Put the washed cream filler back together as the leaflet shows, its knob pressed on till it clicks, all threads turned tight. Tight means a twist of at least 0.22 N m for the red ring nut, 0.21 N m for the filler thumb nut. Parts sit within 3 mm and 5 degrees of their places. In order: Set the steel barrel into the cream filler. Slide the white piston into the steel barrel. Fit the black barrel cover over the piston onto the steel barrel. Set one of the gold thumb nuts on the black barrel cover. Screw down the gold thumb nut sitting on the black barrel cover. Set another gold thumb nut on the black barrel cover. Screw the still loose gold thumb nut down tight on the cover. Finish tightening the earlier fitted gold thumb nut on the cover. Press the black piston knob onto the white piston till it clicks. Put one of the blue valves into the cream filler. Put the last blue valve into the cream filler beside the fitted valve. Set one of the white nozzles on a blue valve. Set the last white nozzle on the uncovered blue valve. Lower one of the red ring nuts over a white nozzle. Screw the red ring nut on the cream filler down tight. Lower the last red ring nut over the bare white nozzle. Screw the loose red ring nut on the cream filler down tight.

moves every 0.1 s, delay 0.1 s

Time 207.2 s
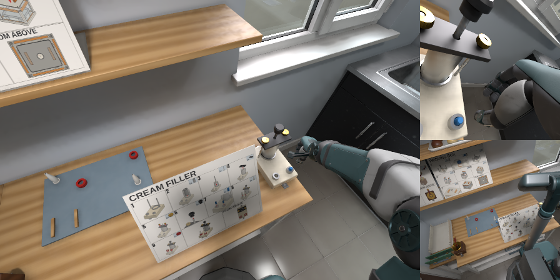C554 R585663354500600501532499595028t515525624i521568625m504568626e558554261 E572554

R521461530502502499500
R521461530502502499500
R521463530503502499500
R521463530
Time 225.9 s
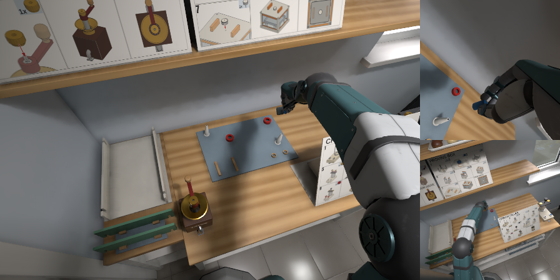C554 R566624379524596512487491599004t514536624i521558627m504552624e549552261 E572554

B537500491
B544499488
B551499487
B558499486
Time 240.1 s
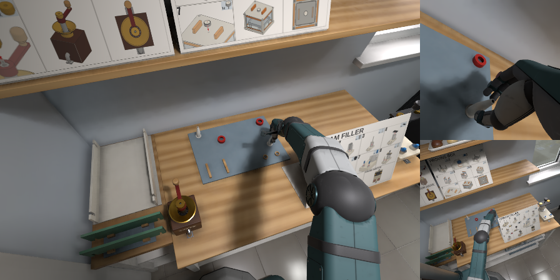C554 R568683388500600500518500598030t515524624i521569625m504570625e553587283 E572554

R500517499
R500510500
hold
Rt500500499
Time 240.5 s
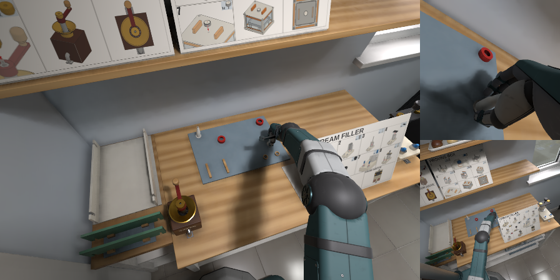C554 R568688388500600500518500598030t515525625i521569625m504569625e553590284 E572554

hold
Rt500507499i500496500m500495500
Rt500505500
R500500499i500496500m500495500
Rt500503500i500496500m500495500
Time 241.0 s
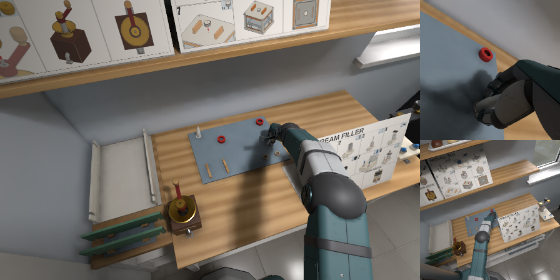C554 R568688388500600500518500598022t515529624i521567625m504565625e553590284 E572554

Rt500503500i500496500m500495500
Rt500504500i500496500m500494500
Rt500501500i500496500m500494500
Rt500499500i500495500m500500499
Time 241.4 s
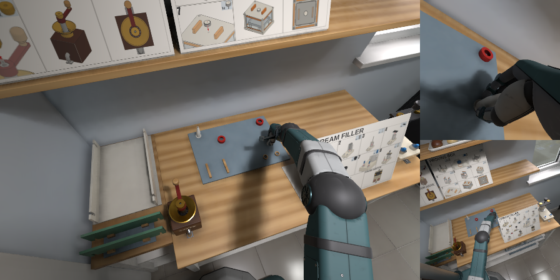C554 R568688388500600500518500598015t516531624i521562625m504560626e553590284 E572554

Ri500495500
Rt500503499i500499500m500497499
Rt500509498i500498499m500495499
hold
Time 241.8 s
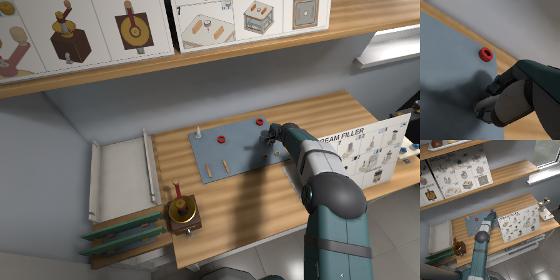C554 R568688388500600500518500598015t515529625i521559626m504559625e553590284 E572554

Rt500509498i500497499
Rm501496499
hold
hold
R500488500
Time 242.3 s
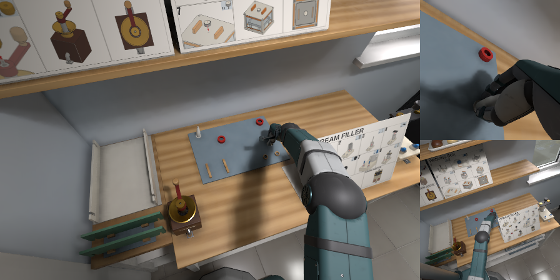C554 R568688388500600500518500598013t516531624i521559625m504558626e553590284 E572554

R500475500
R500461500t500509498i499496498m500495498
R499453500t500508498
R499449500
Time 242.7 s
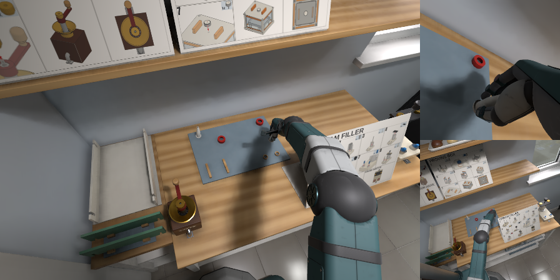C554 R568677388500600500518500598012t516531625i521559625m504558626e553584282 E572554

R499449500
R499448500
R499448500
R499448500
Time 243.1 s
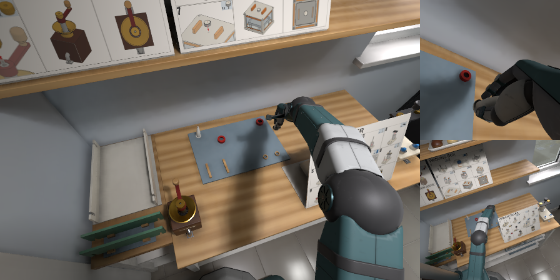C554 R568656388500600500518500598012t516531625i521559625m504558626e552574277 E572554

R499448500
R499449500
R499452500
R499462500
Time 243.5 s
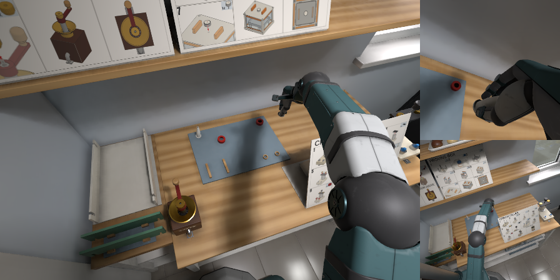C554 R567635388500600500518500598012t516531625i521559625m504558626e551567273 E572554

R500472500
R500486500
hold
R500500500
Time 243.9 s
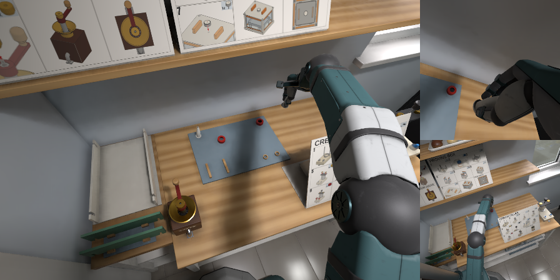C554 R567625388500600500517500598012t516531625i521559625m504558626e551565272 E572554

Ri500497499m500494497
hold
B504500499
B511500496
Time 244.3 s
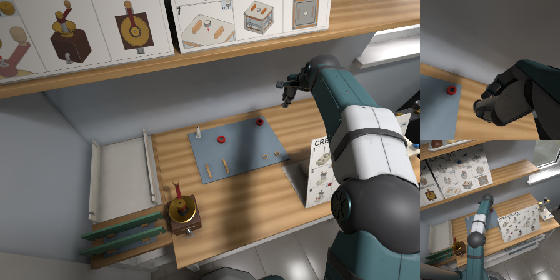C554 R567625388500600500517500598012t516531625i521559625m503557626e551565272 E572554

B521500493
B530500490
B538500488
B545499486
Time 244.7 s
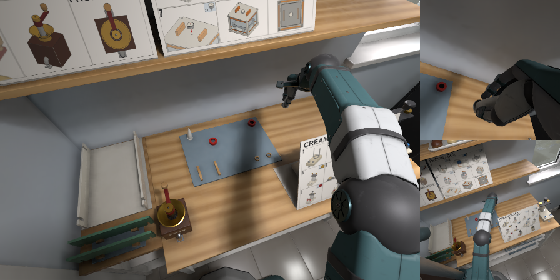C554 R567625388500600500518500598012t516531625i521559625m503557626e549565271 E572554

B552499484
B559499483
R501500500 B564499482
B568499480
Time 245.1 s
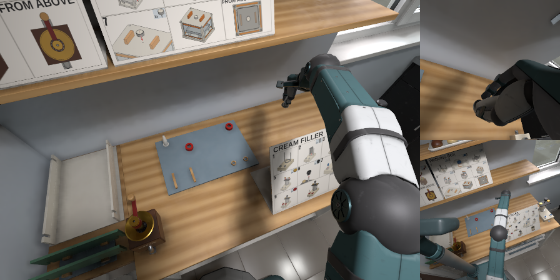C554 R567625388500600500518500598012t516531625i521559625m503557626e547565271 E572554

B571499478
R501500499 B573498477
B574498477
B574498479
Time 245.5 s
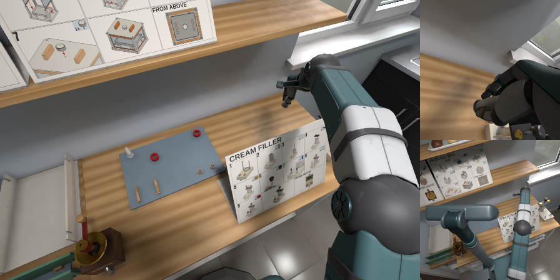C554 R567625388500600500518500598012t516531625i521559625m503557625e546565271 E572554

R500499500 B572499480
B570499480
B567499480
B563499480
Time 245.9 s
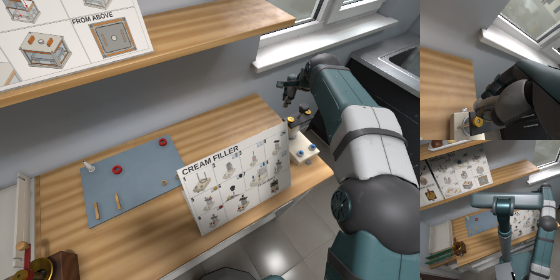C554 R567625388500600500518500598012t516531625i521559625m503557625e547565271 E572554

B557499482
R498499499 B551499485
B543499487
B536499490
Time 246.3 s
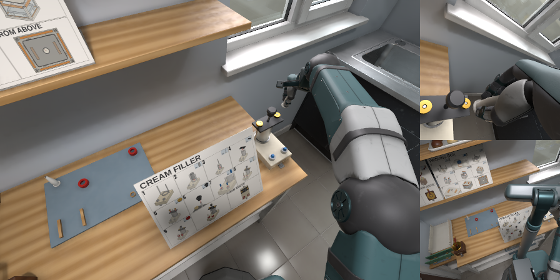C554 R567625388500600500517500598012t516531625i521559625m503557625e548565271 E572554

B527499493
B519500496
B510500498
hold
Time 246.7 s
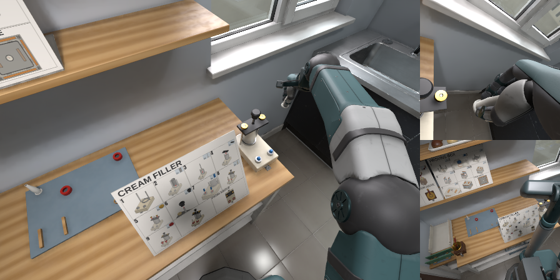C554 R567625388500600500517500598012t516531625i521559625m503557625e550565271 E572554

hold
Rt499508498i500498500
R501500500
hold
